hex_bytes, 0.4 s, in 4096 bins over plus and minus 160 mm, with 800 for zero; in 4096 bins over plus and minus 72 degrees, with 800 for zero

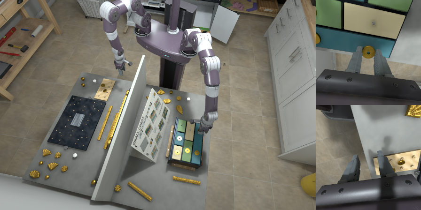R -251 1105 921, -1 100 -1, -25 -1 -97, 43. L 318 1104 431, -2 100 0, 22 1 98, 30. Base. Camera 1255, 2 87 49, 100 -3 0

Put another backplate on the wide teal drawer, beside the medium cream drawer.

8008008008008008008BE8027FE8D5800800800B75800800800
